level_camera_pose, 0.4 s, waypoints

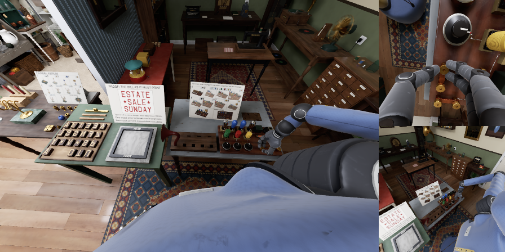R 509 807 382, 1 100 0, -4 0 100, 12, tips 0 -16 177, 15 18 178, -15 19 178. Base. Head -20 54. Camera 878, 0 81 58, 100 1 0
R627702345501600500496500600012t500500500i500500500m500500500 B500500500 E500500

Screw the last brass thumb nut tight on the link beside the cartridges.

R627702346500600500564500576000t500506498i500496499m500496499
